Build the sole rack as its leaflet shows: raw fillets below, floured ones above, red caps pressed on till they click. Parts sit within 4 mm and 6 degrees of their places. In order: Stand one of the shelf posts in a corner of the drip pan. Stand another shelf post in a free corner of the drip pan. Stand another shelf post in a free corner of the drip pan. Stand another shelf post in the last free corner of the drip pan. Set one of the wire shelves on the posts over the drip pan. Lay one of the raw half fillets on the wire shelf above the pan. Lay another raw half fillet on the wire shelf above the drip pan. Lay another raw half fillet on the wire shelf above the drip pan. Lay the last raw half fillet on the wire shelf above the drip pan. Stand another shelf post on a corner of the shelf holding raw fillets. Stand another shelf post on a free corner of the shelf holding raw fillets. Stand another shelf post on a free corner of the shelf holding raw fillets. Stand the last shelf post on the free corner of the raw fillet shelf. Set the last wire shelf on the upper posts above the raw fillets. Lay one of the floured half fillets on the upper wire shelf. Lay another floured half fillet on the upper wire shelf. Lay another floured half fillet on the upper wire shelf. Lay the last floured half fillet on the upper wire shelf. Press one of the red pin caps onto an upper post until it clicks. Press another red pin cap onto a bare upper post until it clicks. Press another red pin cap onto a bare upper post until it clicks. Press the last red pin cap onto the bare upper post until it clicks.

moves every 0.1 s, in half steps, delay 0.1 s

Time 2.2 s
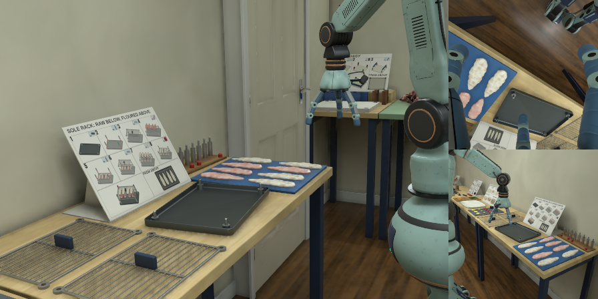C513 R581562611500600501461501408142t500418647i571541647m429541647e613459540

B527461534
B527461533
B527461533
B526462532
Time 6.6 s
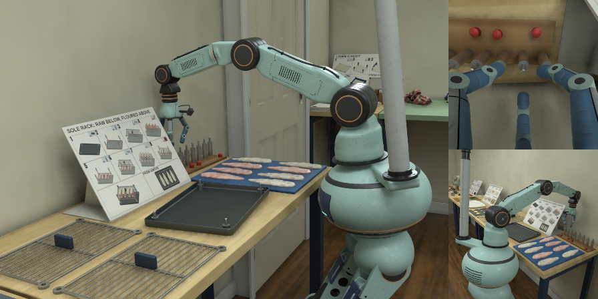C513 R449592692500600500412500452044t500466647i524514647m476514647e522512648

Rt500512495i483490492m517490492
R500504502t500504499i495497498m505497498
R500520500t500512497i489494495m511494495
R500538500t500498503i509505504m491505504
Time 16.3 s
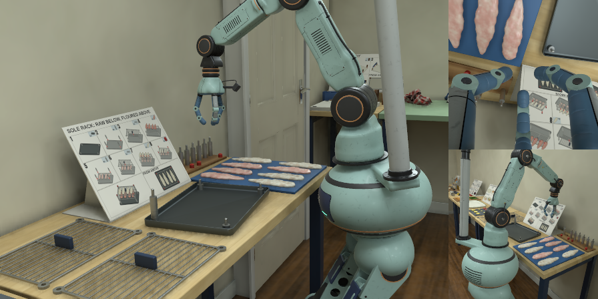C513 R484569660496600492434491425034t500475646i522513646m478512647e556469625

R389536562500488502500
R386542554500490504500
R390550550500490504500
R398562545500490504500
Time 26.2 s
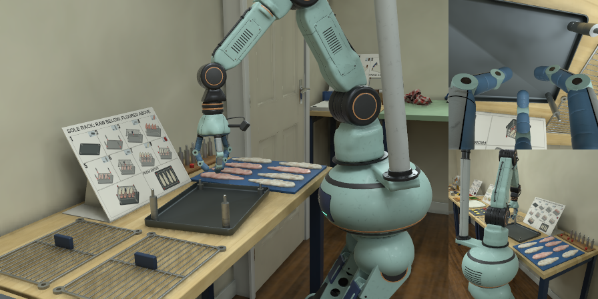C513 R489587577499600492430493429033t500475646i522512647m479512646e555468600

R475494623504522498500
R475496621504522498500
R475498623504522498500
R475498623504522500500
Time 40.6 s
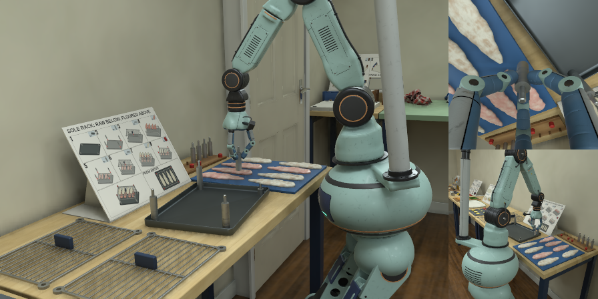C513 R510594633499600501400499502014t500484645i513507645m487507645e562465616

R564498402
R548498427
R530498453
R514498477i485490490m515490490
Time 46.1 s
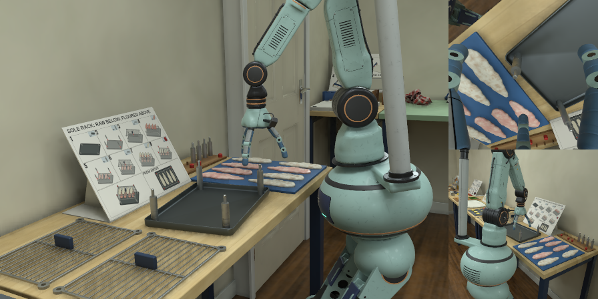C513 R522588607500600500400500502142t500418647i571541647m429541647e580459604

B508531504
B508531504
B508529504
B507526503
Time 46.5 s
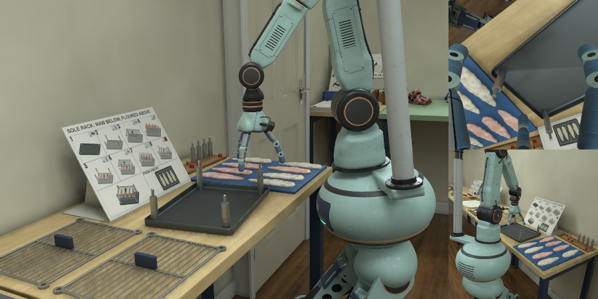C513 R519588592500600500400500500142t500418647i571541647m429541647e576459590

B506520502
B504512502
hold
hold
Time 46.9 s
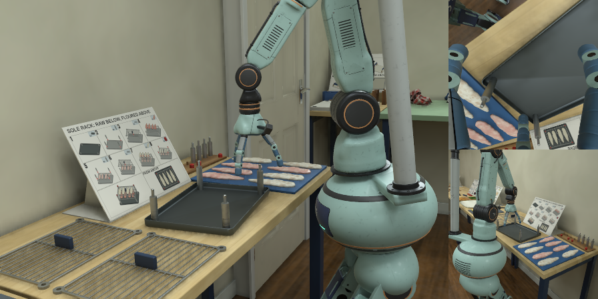C513 R516588584500600500400500500142t500418647i571541647m429541647e573459581

hold
hold
hold
hold
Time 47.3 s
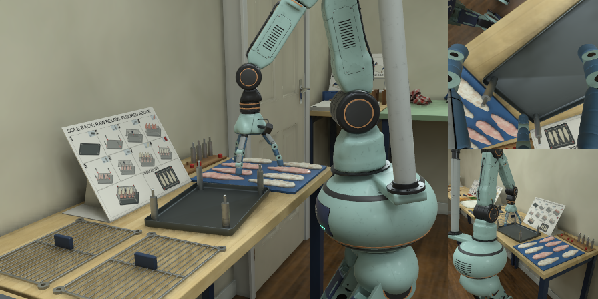C513 R516588584500600500400500500142t500418647i571541647m429541647e573459581

hold
R487494487500494500500t500507500i494497500m506497500
R470490470500488500500t500512500i489494500m510494500
R446498447500480500500t500512500
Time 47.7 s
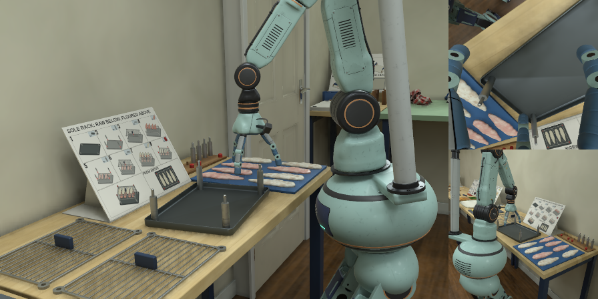C513 R514587582500600500400500497140t500422647i568539647m433539647e573459581

R427508429500474500500t500509499i491495499m509495499
R416516417500470500500t500506499i491495499m509495499
R414520415498468500500t500505500i491495500m509495500
R418522413498468500500t500506500i490494500m510494500
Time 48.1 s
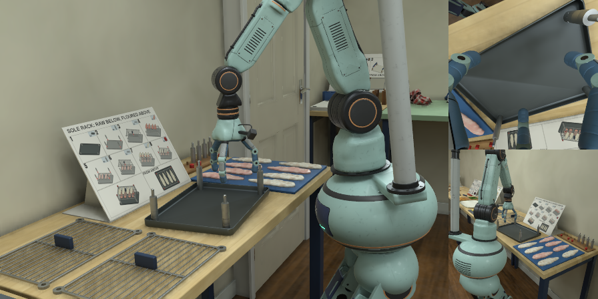C513 R499589567501600501403501477113t500434646i555532647m445532646e560462578

R420524409498466502500t500507500i489494500m511494500
R424524405498466502500t500508500i490494500m510494500
R427524401498468502500t500508500i490494499m510494499
R431522400498468502500t500508500i490494495m510494495
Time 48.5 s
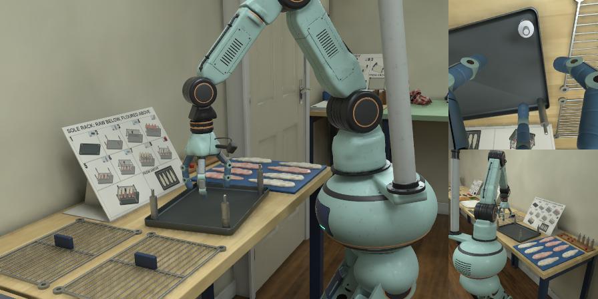C513 R482595546501600501411501454090t500442646i543525647m456525647e543470570

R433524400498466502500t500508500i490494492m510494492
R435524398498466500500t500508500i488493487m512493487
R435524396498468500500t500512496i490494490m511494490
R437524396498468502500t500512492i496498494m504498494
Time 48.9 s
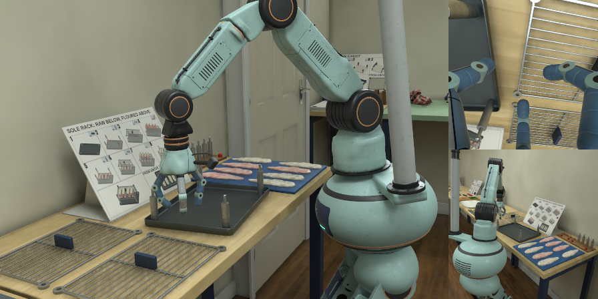C513 R468600524501600501425501433061t500452646i529517636m471517636e531482558

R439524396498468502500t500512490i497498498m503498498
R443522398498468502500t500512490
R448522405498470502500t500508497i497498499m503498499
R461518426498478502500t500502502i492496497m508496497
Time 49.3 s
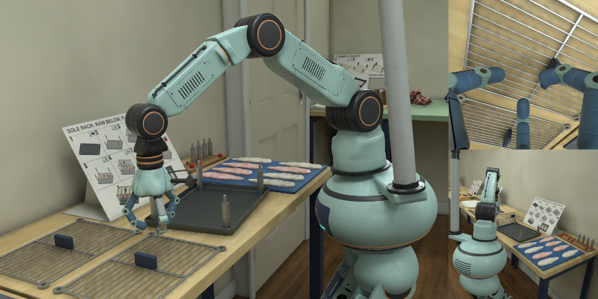C513 R456605502501600501443501418044t500468635i525515633m475515633e521498545

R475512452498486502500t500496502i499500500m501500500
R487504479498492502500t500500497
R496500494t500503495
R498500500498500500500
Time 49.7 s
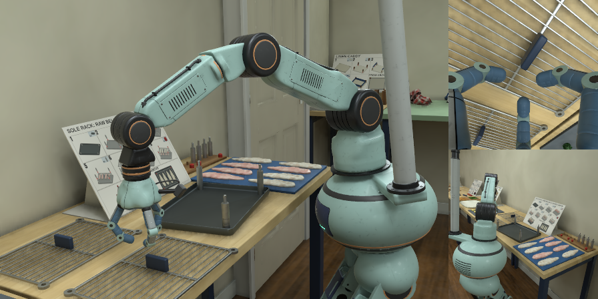C513 R451607493500600500451500413041t500468635i523514632m477514632e518509538

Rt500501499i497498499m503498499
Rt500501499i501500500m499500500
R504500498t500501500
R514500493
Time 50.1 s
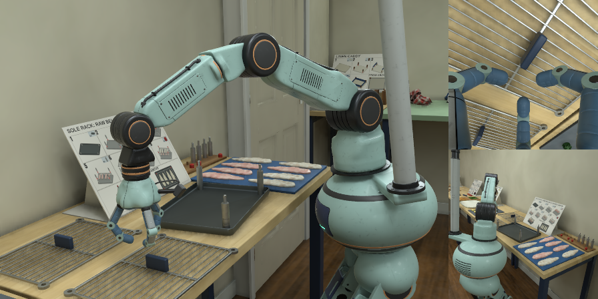C513 R451607493500600500451500413039t500471632i523513632m477513632e517509539

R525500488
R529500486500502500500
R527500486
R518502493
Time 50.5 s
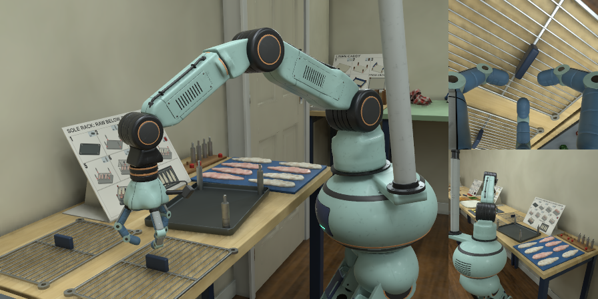C513 R456607490500600500450499413040t500472633i524514632m476514632e520507538

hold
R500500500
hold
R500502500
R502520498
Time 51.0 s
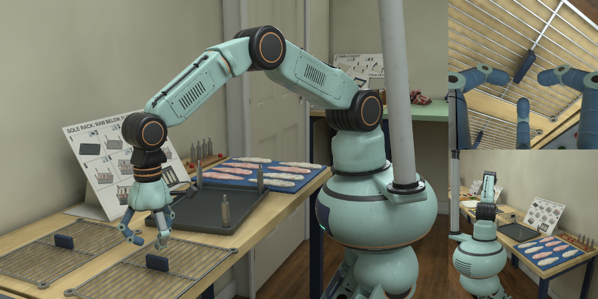C513 R457607490500600500450500413040t500472633i524514632m476514632e521506537

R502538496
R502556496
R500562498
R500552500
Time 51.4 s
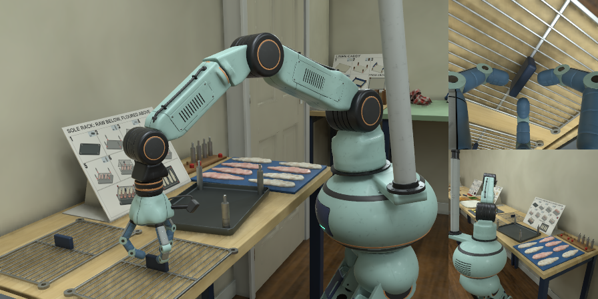C513 R458616489500600500450500413040t500472633i524514632m476514632e519509536

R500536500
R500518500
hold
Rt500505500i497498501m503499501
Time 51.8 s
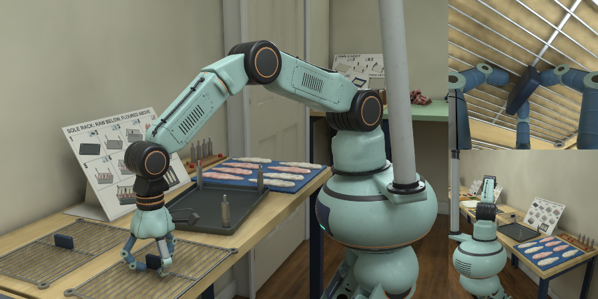C513 R458622489500600499450499413040t500472633i524514631m476514631e517514535

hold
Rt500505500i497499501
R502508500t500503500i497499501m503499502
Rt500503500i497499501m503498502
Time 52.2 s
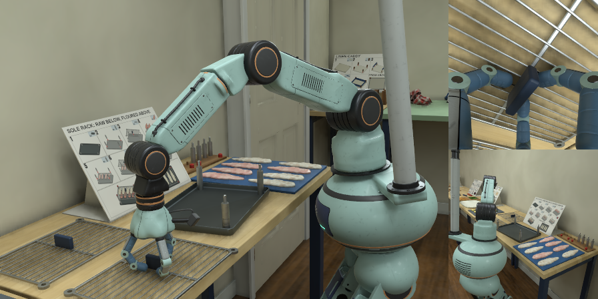C513 R458622489500600499450499413032t500477632i521512632m478512631e517514535

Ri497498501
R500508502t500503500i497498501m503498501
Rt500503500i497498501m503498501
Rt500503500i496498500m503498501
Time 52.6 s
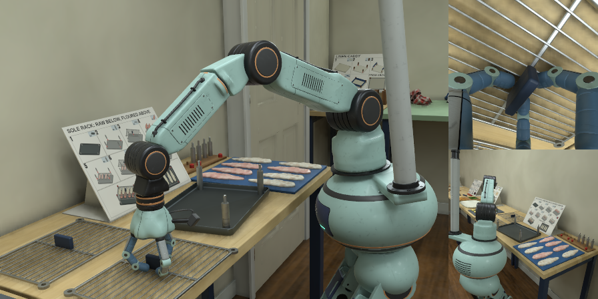C513 R458622489499600499450499413025t500480632i518510632m482510631e517514535

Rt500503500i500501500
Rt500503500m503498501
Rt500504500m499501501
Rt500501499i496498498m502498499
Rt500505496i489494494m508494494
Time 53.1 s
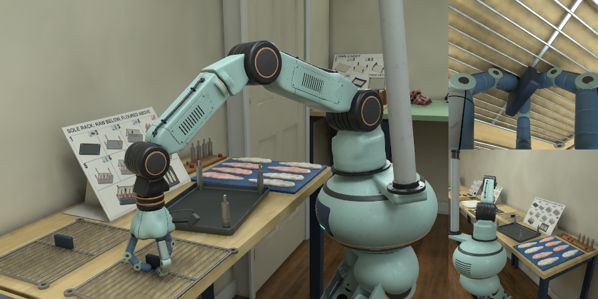C513 R458622489500600499450499413020t500484632i517510632m485510632e517514535

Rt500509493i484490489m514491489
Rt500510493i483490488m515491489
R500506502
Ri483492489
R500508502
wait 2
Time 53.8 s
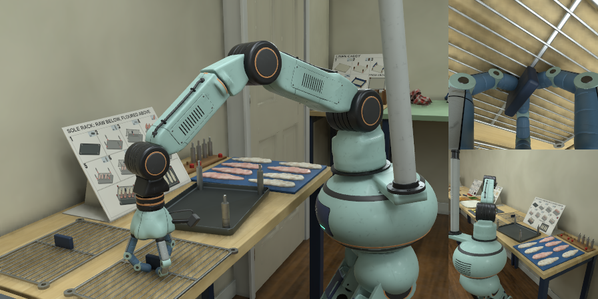C513 R458623489500600499450499413019t500484631i517509632m485508631e517514535

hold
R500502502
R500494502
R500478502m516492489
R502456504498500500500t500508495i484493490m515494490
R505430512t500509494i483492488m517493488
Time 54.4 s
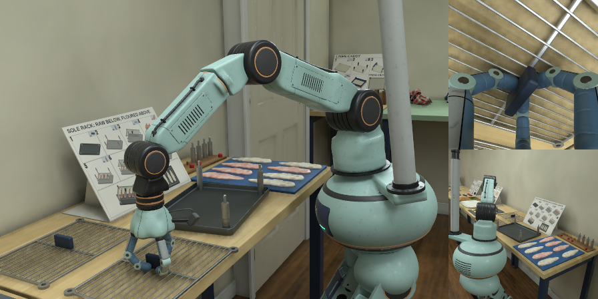C513 R458621489500600499450499413018t500484631i517509632m485508632e518513535

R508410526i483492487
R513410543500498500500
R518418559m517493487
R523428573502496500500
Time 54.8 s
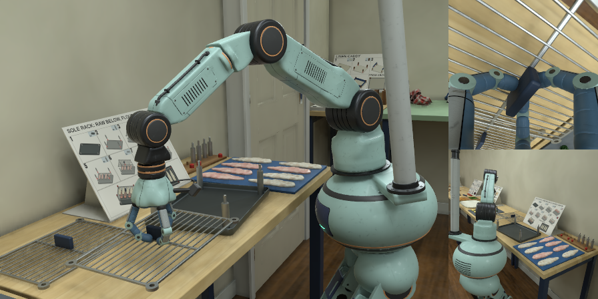C513 R459604494499600498451498413018t500485631i517509633m485508632e522500541

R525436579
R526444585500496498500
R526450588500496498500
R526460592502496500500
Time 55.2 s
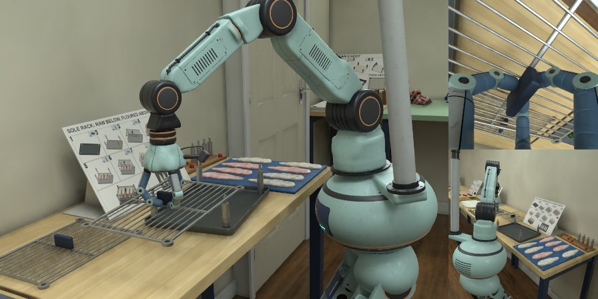C513 R464591511499600498453498412018t500485631i517508633m485508632e530485552

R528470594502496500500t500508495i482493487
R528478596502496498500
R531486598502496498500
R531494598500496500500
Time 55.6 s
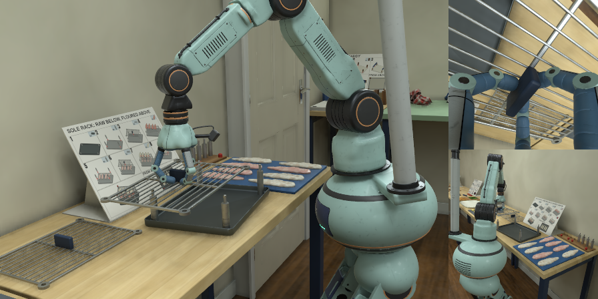C513 R470584531499600498456498410018t500485631i516509633m485508632e538475564

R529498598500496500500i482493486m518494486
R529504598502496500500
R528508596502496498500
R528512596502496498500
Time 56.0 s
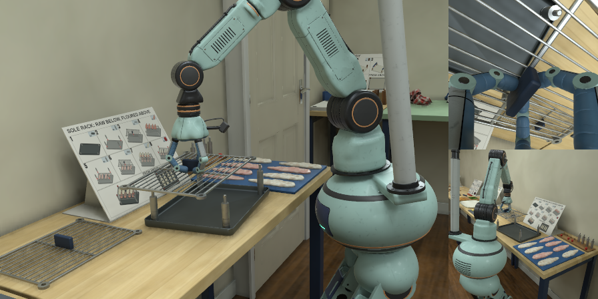C513 R476584553499600498459497409018t500485631i517509633m485508632e545469573

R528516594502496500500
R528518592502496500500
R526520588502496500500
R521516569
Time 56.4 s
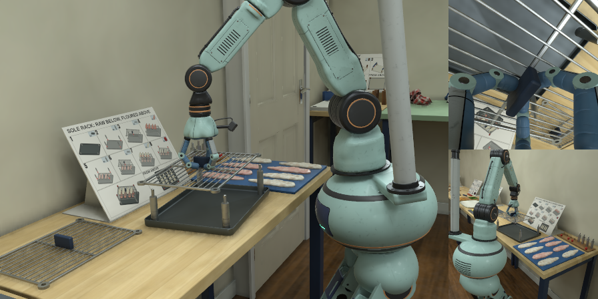C513 R482588574499600498462498408018t500485631i517509633m485508632e549467579

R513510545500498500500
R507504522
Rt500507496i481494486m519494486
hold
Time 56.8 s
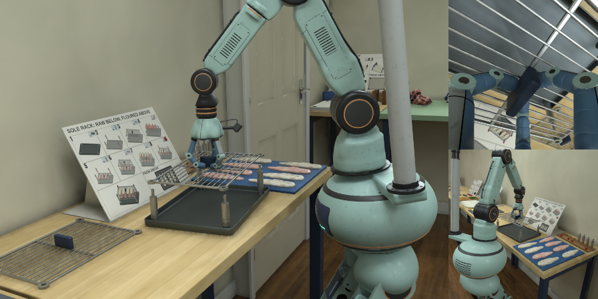C513 R485591585499600497464497407018t500485631i517509633m485508632e549467583

R498498498502500500500
hold
R500498500
hold
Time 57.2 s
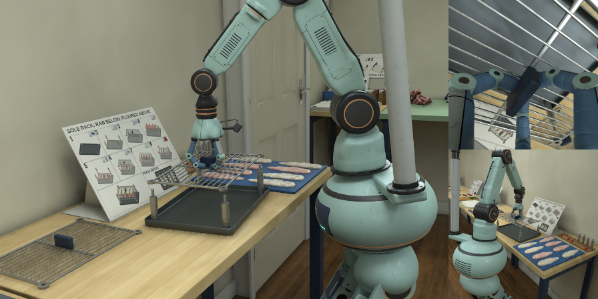C513 R485591585499600498464498407018t500485632i517509633m485508632e549467582

R500502500498498500500
R500508500496498500500
R500512500496498500500
R500512500496498500500
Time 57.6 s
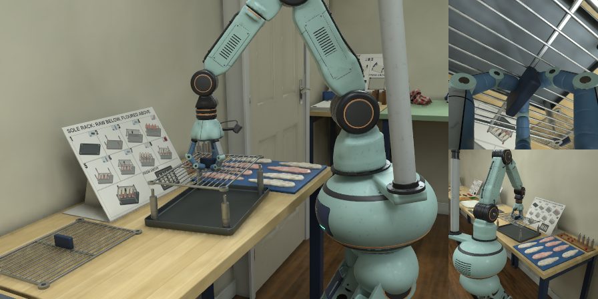C513 R485592585499600497464497407018t500485632i517509633m485508632e548467583

hold
Rt500506497i481494485m519495486
hold
hold
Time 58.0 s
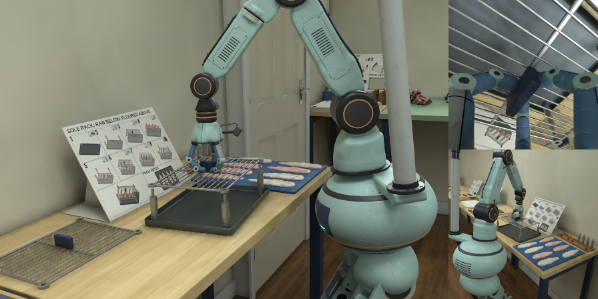C513 R485594585499600495465495406018t500485632i517509633m485508632e547468583

R502502500
R502506500i480494485
R500508500
R500510500
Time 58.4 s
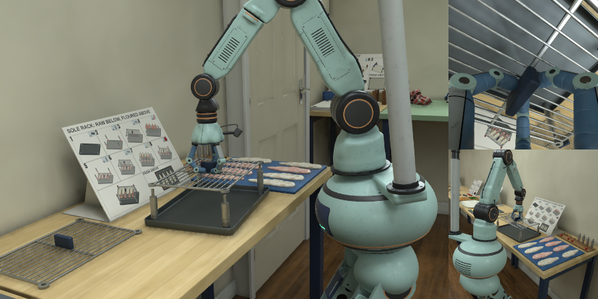C513 R485595585499600495465495406018t500485632i517509633m485508632e546468583

R500514500
R500518500
R500520500
R502520502
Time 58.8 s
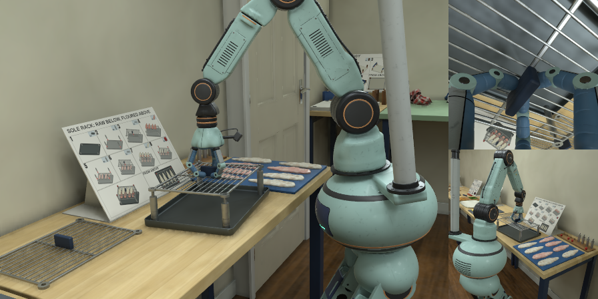C513 R485598585499600495465495406018t500485632i517509633m485508632e544470583

R502512502t500506497
R500502500
hold
hold
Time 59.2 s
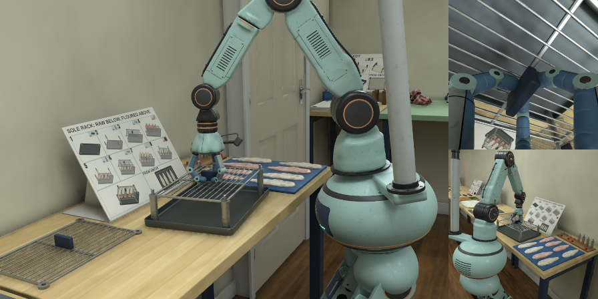C513 R485601585499600495465495406018t500485632i517509633m485508632e542471584

R500500500t500504498i485494490m514495490
Rt500501499i494498497m506499497
Rt500499500i501501500m499500500
Rt500497500i503502500m497502500
Rt500495500i505503500m495503500
Rt500487501i510505500m490506500
Rt500486501i509505500m489506500
Rt500487502i510505501m488506501
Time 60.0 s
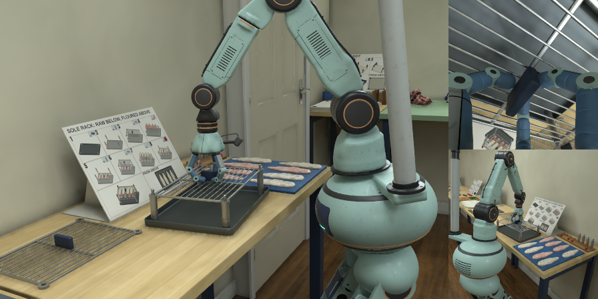C513 R486601585499600495465495406026t500479632i519511632m482511631e542471584

Rt500498500i506504501m493503501
Ri501501501m499500502
Rt500502500m500500501
Rt500503499i492496497m507496498
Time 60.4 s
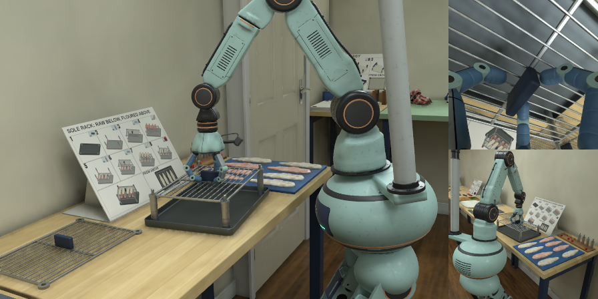C513 R486601585499600495465495406046t500470633i527515632m473515631e542471584

Rt500510495i484491492m515492493
Rt500512494i483490491m517491492
Rt500499501i504502503m497502503
Ri511506506m490505506
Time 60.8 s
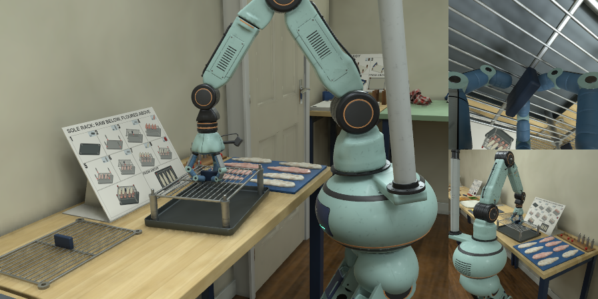C513 R485601585499600495465495406021t500478629i514509627m485509627e542471584

R500498500i515508508m489506506
R500488500i507504503
R500476500i503501501m497502501
R500458500i499500500
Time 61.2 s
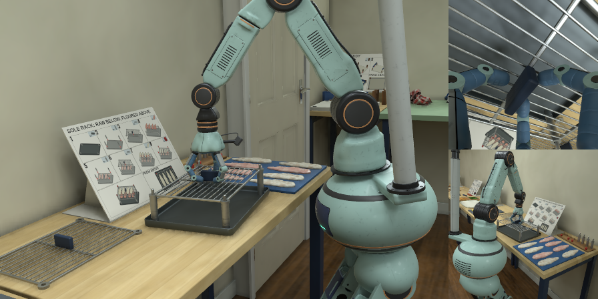C513 R485600585499600495465495406040t500472633i526515633m477513632e542470584

R500446504500506500500t500495502i506504505m492505506
R504452524500532500500t500491509i509505511m490506511
R505466544500562500500t500487512i510505511m491505511
R504480554500578498500i507504507m493504507
